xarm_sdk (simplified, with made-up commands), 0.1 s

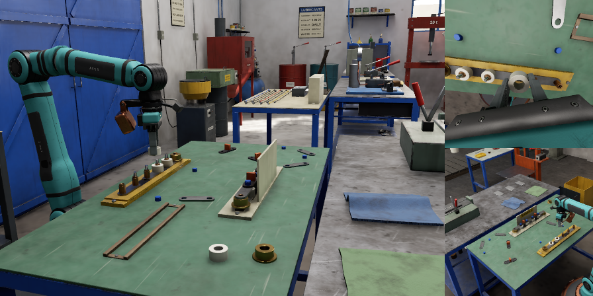R 470 -41 123, 1 0 -100, 44 -90 1, 39. Base. Camera 1164 -1110 429, -38 89 -24, 92 39 -2
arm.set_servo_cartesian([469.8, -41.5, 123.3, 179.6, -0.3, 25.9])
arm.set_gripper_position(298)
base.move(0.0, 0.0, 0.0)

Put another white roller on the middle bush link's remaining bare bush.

arm.set_servo_cartesian([430.6, -29.7, 101.4, 179.7, -0.2, 25.2])
arm.set_gripper_position(231)
base.move(0.0, -0.1, 0.0)
